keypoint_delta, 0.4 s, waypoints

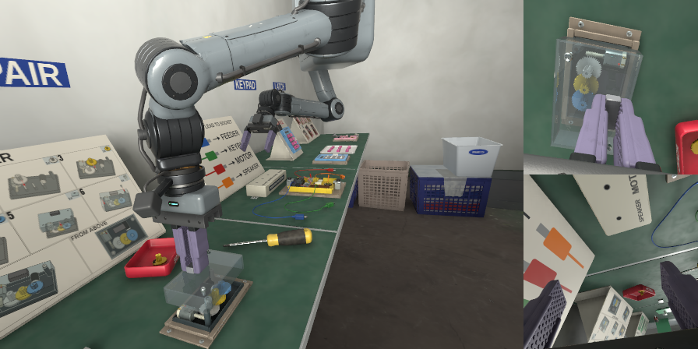R -35 159 993, -33 79 -52, 85 0 -53, 94. L -125 239 395, 0 100 0, -92 0 39, 13. Base. Camera 320, -2 25 97, 100 7 0

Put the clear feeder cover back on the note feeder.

R500500500 L501520500511500495488500505 B500500500
